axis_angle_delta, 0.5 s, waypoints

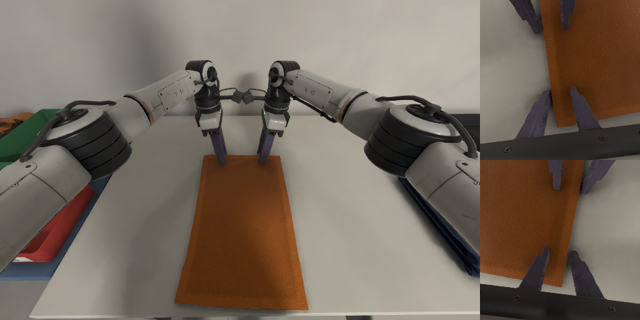R 607 -72 838, -9 14 -99, 100 1 -9, 40. L 608 59 838, -10 -14 -98, -99 -1 10, 39. Base. Head 0 46. Camera 151 0 1285, 70 0 -72, 0 -100 0

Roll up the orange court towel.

right position: -0.1 0.0 -0.4
left position: -0.1 -0.1 -0.5; rotation: 0.16 -0.99 0.00 0.2
base: 0.0 0.0 0.0
head: 0.0 0.1
